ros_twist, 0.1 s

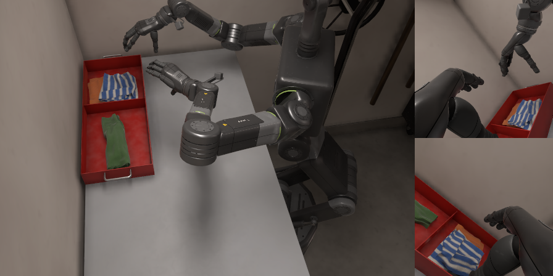R 610 -122 226, 28 20 -94, 81 48 34, 96, tips 15 -12 123, 21 105 124, 4 106 125, -13 107 122, -28 101 104. L 467 51 257, 61 -33 -72, -63 34 -70, 96, tips 15 12 123, 21 -104 125, 4 -106 126, -13 -107 122, -28 -105 102. Base. Camera 99 1028 1234, 13 -60 -79, -98 -21 0

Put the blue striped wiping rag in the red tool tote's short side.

finished: true
